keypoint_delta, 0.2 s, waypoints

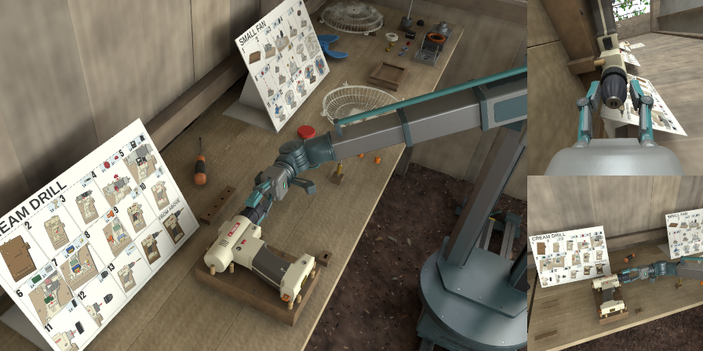R 19 847 807, -46 0 -89, -16 -98 8, 48. Base. Camera 920, 3 67 74, 100 -5 0

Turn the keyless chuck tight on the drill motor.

R500500501475505513525497486 B500500500
